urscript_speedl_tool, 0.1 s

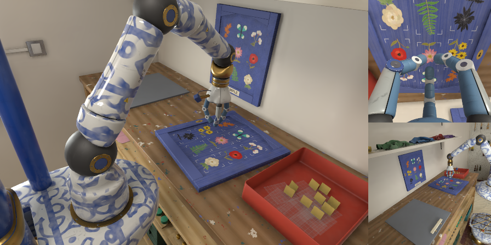R 134 470 767, 0 100 1, 1 -1 100, 16, tips 0 -15 147, 15 8 147, -15 8 147. Base. Camera 593, 2 53 85, 100 -3 0

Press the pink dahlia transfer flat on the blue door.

speedl(in_tool([-0.083, 0.041, 0.105, 0.00, 0.00, 0.00]), a=5)
rq_move(241)
set_thumb([0.000, 0.000, 0.000])
set_index([-0.028, -0.016, 0.001])
set_middle([0.028, -0.016, 0.002])
set_base([0.000, 0.000, 0.00])
